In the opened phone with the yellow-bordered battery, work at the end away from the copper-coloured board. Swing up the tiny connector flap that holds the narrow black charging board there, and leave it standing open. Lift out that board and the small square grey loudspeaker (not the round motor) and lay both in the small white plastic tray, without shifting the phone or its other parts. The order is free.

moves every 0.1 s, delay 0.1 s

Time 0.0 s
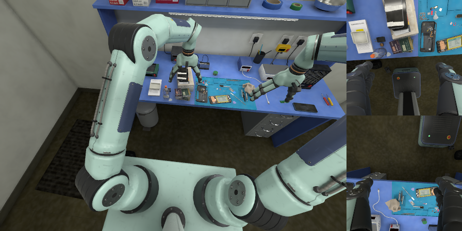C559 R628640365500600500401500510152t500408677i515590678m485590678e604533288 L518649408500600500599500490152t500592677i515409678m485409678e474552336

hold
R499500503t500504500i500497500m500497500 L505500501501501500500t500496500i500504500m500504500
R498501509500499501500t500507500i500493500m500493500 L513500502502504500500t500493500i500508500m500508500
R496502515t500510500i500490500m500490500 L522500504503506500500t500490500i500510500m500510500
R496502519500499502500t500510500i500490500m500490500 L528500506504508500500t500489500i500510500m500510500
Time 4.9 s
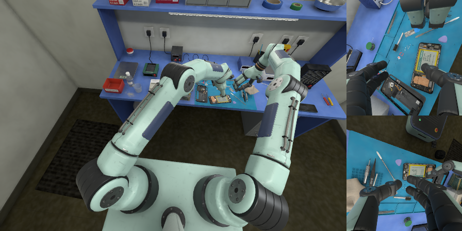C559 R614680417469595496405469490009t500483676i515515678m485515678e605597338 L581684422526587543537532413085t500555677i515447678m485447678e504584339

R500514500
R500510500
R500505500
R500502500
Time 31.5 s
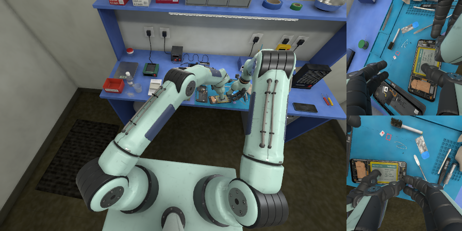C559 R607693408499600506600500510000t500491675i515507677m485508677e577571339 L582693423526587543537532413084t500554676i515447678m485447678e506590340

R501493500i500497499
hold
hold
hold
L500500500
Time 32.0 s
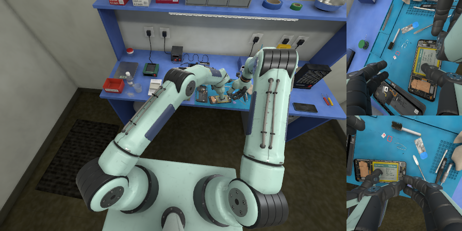C559 R607691408499600506600500510000t500492675i515506676m485508677e577569338 L582693423526587543537532413084t500554677i515447678m485447678e506590340

R499499500 L499496500
R496491502501499500500 L497485499
R492481503501497500500 L494472499t500500499
R486472505501496500500 L490463498500499500500t500498499
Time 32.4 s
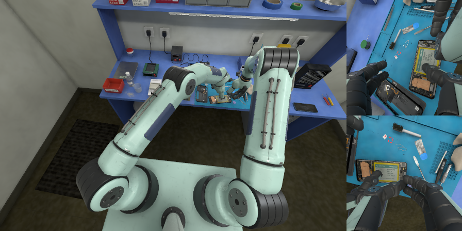C559 R605687409499600507599500512000t500492675i515506676m485508677e576567337 L580687422526586543537533413087t500557677i515447678m485447678e505585339

R482469506501495500500 L485461497
R480473507501494500500 L479462496499499501500
R477479507501494501500 L473464494498499501500
R474484508502493501500 L467467494498498501500
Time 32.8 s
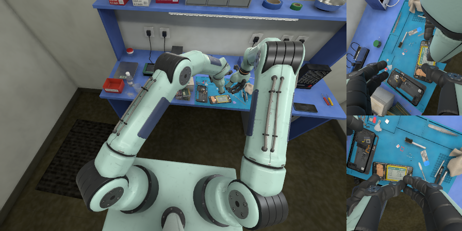C559 R599677411498600508598500519000t500492675i515506676m485508677e573562335 L574673421525587543538532413085t500555676i515447678m485447678e500573337

R471485508502493500500e484491496 L463469494498498502500
R469486508502493500500e482492497 L458470493498498502500
R467486508502493500500 L454471493498498501500
R465487508502494500500 L451474493498498501500
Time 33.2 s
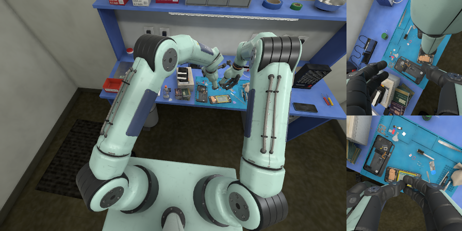C559 R586671415497599511596500528000t500492675i515506676m485508677e567558333 L557660418522588542540531414085t500555676i515447678m485447678e489558334

R463488509502494500500 L450477492498498502500
R462489509502493500500 L449479492498498502500e461475492
R461490509502493500500 L449482492497497501500e460478492
R460491509502493500500 L449486493497498501500e463480491
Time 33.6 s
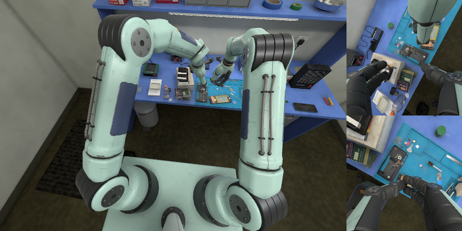C559 R571665418496599513593499537000t500492675i515506676m485508677e560555332 L537650414520589541542530414085t500555676i515447678m485447678e473544330

R460492509502493501500 L451490492498498502500e467483490
R460494508503493501500 L452493492498498502500e469486491
R460495508503493500500 L454495492497497501500
R460496508502493500500 L454496492497497501500
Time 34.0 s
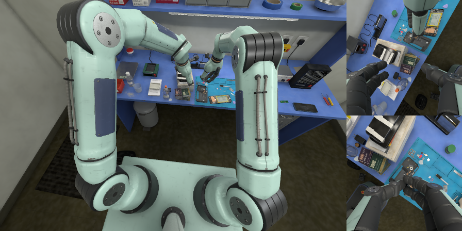C559 R552662422494598517588497548000t500492675i515506676m485508677e551555331 L513646410517591538545528415085t500555676i515447678m485447678e455535324

R460496509502493500500 L454497491497498502500
R462498508502494500500 L454497492498498502500
R463499507503494500500 L454497491498497501500
R463500507503494500500 L453498491497497501500
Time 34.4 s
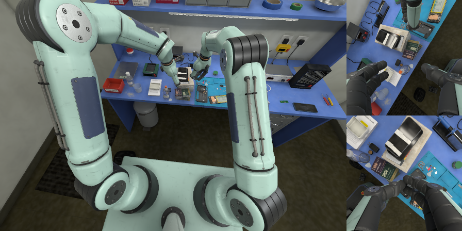C559 R536661425493598519583496556000t500492675i515506676m485508677e544557331 L494645406515592536547526416085t500555676i515447678m485447678e444531319

R462501507504493501500 L453498491497498502500
R462503507504493501500 L453498491498498502500
R462503507504494500500 L452497491498497502500
R461504507503494500500 L452497490497497501500
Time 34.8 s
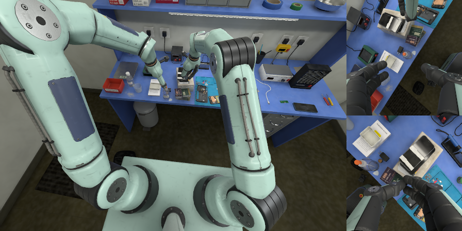C559 R519662429490597523577493563000t500492675i515506676m485508677e537560332 L474644402511593534550524417085t500555676i515447678m485447678e433529313

R461506507503494500500 L451498490497498501500
R461506507504494500500 L451498491498498501500
R462506507504494500500 L451498490498497502500
R462507506504493500500 L451498489497497502500
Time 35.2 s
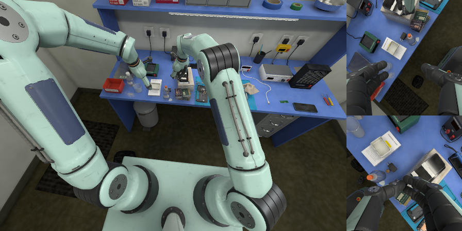C559 R503665432489596526571489569000t500492675i515506676m485508677e529565333 L453643398509594531552522418085t500555676i515447678m485447678e423527306

R463509507504493500500 L451499490497498502500
R464510507504494500500 L451499490498498501500
R465510506503494500500 L450499489498497501500
R466510506503493501500 L449499489498497501500
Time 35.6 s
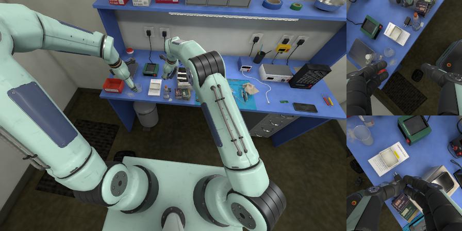C559 R488669434486595530565486575000t500492675i515506676m485508677e522573334 L432642393507596529555520419085t500555676i515447678m485447678e416526300

R468511506504494501500 L451499489498498502500
R471515506503496500500 L461499491498498501500
R471518506501497500500 L473500494498498501500
R473525506501498500500 L486500498499499501500
